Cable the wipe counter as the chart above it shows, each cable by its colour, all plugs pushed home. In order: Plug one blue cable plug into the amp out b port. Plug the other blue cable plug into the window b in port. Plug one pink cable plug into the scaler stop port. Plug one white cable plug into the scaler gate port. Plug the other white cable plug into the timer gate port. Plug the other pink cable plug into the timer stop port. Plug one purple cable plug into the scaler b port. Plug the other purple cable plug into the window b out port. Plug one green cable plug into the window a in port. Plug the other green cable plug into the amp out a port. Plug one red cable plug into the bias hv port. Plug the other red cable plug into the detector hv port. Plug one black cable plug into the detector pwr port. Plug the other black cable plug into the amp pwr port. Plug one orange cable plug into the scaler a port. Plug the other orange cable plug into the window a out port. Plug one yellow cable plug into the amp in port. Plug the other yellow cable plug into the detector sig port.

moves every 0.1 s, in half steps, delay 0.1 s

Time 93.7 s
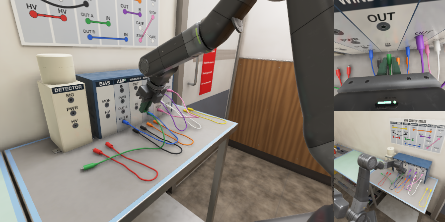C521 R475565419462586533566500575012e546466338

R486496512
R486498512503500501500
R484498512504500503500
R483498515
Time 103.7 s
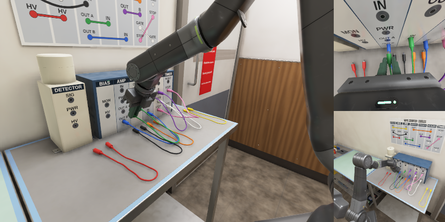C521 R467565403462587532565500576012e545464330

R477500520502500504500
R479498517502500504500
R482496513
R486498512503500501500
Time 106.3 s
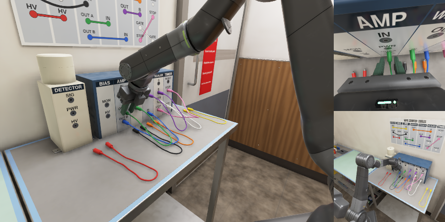C521 R461563408461585534565500576027e541466332

R480484423499502498500
R473496418
R470506421497500499500
R472514425497500499500
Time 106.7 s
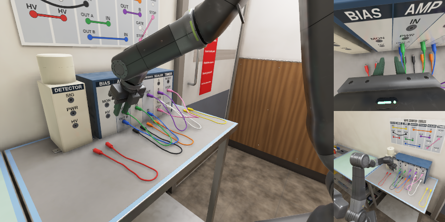C521 R457559393462586535566499575027e543463324

R478518442
R487512464
R495506480
R499502489
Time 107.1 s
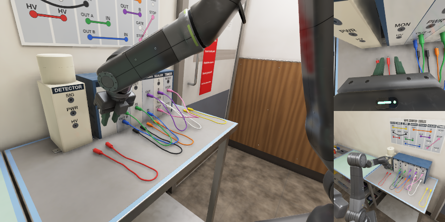C521 R451563381462586534566500575027e540463320

R501500493500500500500
R501500497
hold
R502498499
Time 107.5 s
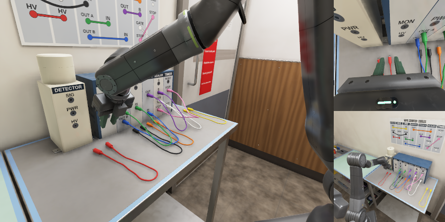C521 R451563379463586534566500575027e540463319

hold
hold
R503520496500502500500
R503546496
R502568499
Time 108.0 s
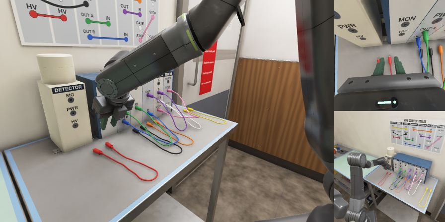C521 R451567379463586534567500574027e539464320

R502576499498502501500
R504566498
R504550498500500500500
R504528498
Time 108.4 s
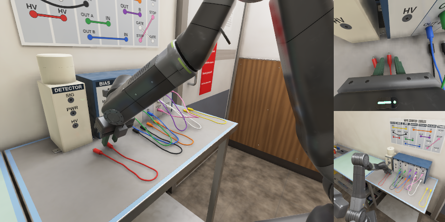C521 R451582379463587533568500574027e531469323

hold
R502498499
R502498499500500500472
hold
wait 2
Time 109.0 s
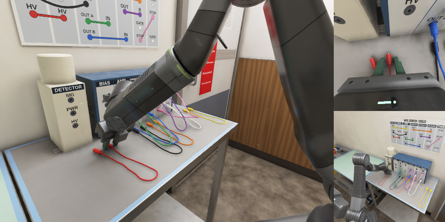C521 R451585379463587533568500574027e529471324

hold
R501498497
hold
hold
hold
